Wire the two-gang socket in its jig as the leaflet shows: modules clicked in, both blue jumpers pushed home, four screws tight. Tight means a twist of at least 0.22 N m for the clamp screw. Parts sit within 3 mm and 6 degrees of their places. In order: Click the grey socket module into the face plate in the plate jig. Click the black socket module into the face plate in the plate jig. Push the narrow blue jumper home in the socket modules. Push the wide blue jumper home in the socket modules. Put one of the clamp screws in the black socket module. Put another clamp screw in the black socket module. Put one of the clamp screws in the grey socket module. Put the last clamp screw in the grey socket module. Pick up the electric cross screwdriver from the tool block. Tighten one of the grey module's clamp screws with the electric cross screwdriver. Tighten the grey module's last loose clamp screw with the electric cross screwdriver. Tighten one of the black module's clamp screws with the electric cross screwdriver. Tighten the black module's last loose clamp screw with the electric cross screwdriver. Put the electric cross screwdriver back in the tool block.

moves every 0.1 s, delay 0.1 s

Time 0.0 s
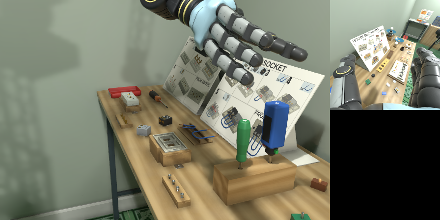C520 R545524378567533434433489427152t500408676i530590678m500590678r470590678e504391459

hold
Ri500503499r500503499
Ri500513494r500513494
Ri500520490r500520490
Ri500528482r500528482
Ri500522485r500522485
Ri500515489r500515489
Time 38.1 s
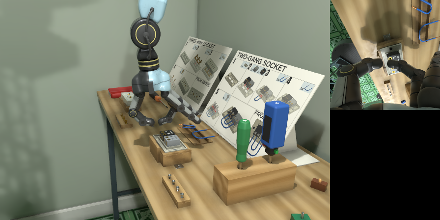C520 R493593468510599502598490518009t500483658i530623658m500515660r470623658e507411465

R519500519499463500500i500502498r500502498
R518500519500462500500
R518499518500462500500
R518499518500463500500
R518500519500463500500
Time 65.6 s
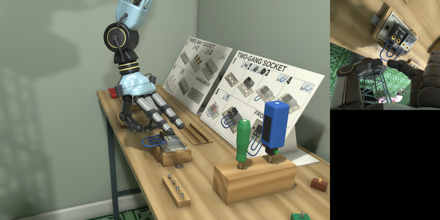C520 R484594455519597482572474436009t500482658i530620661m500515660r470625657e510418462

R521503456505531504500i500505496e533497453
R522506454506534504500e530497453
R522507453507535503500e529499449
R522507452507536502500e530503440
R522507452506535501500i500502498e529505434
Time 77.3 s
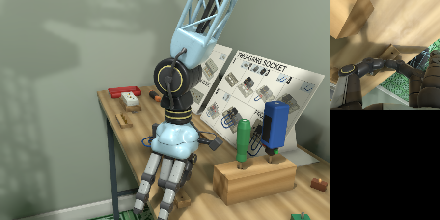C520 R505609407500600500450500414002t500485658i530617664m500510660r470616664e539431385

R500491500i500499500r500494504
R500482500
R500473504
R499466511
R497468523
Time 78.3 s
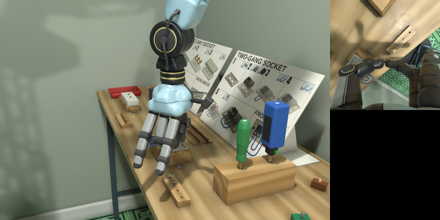C520 R502592429500600499450500414002t500485658i530610669m500510660r470609669e536415404

R493499552e485495554
R493499551e483495551
R494499546e482495547
R495500540501500500500e482496542
R496503531e486501531
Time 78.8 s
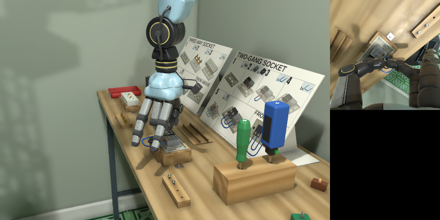C520 R498592456500600500449500414002t500485658i530609669m500510660r470609669e526412436

R498507521e492506519
R499508510
hold
R500501501
hold
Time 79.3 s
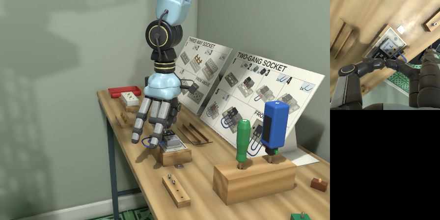C520 R498594461500600500449500414002t500485658i530609669m500510660r470609669e523414442

hold
hold
R499501498
R498502498
R498503498
hold
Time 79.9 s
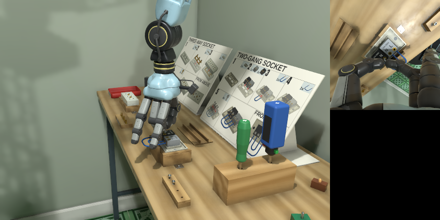C520 R497595461500600500450500414002t500485658i530609669m500510660r470609669e524415441

R500502500
R500502500
R500503500t500503498m500498499r500499501
R500502500
R500501500
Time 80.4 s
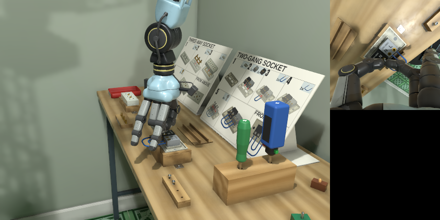C520 R497596461500600500450500414002t500485658i530609669m500510660r470609669e524416441

hold
hold
Rt500501499i500503498m500499499
Rt500499500i500501500m500499500
R500501499m500501500
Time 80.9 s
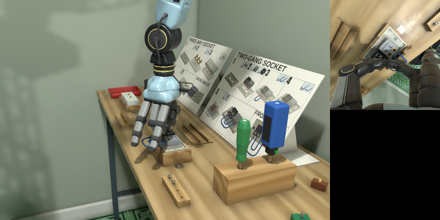C520 R497596461500600500450500414002t500486658i530610669m500511660r470608670e524417441

hold
R500500500t500498500i500504498m500504500r500504497
R500497500t500497500i500509493m500504500r500510493
R500490497t500498500i500511492r500513491
R501484491i500505496r500511491
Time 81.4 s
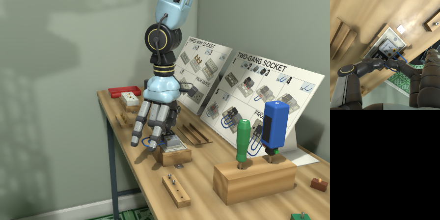C520 R497596461500600500450500414006t500484658i530613666m500513660r470612667e524417440

R502488477i500505496r500507494
R504498463i500506495r500505496
R505507454r500505496
R506510452i500504496
R506512452
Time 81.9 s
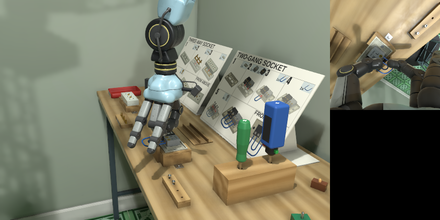C520 R499594445500600500450500414009t500483658i530623658m500515660r470624658e532416421

R505513452r500501499
R505513452i500504496
R505512454i500503497r500502498
R505512461
R503513469
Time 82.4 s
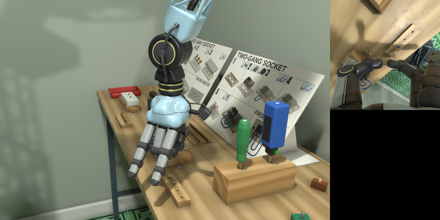C520 R502600423500600500450500414009t500483658i530621660m500515660r470623659e538423401

R502515479i500503497
R501514488r500503497
R500509496i500503497
R500503499i500503497
Ri500503497
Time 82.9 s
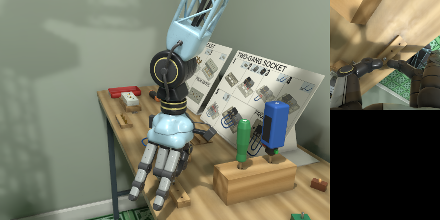C520 R503606413500600500450500414009t500483658i530619662m500515660r470622659e539429390

Ri500507494
hold
hold
R500503500i500503497
R500506500
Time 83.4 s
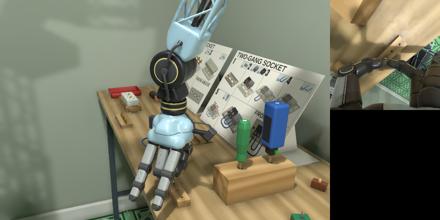C520 R503606413500600500450500414009t500483658i530624657m500515660r470622659e539430390

R500507500
R500505500
hold
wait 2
Rt500503500m500496500r500502498
Rt500505500m500495500
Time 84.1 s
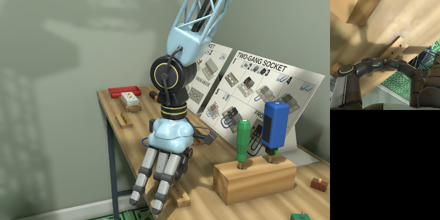C520 R503609413500600500450500414009t500483658i530625657m500515660r470622659e539432390

Rm500495500
Rt500504500m500494500r500503497
Rt500499500m500498499
Rt500501498i500496503m500496497r500501499
Ri500493506r500498501
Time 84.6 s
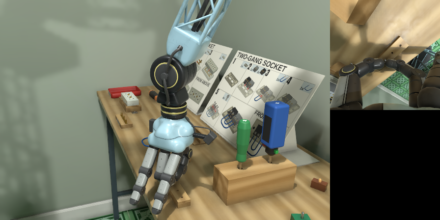C520 R503608413500600500450500414001t500486659i530625657m500511661r470621660e539432390

Rt500503498i500493506m500496498r500497502
Ri500493506r500498502
Ri500492506r500501500
Rr500502499
R500499500
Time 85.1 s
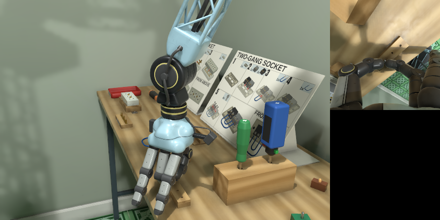C520 R503609413500600500450500414002t500485658i530614666m500510660r470615665e539432390

R500497500i500496502r500498501
R500491500
R499483500
R499474503i500499501r500496503
R500466509
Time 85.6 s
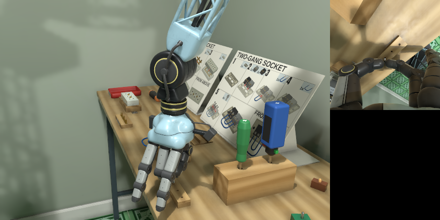C520 R503604413500600500449500414002t500486658i530609669m500510660r470613666e539425390

R499468522
R497479537
R496491548r500500499e491486556
R496496552e488493560
R496498551r500499500
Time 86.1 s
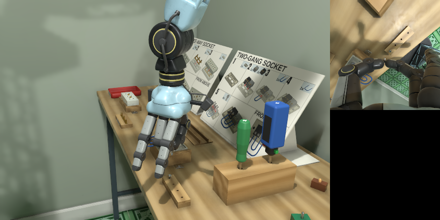C520 R502592429500600500449500414002t500486658i530608669m500510660r470609669e535414411

R496498549
R497499545
R497500540
R497503531
R498507520
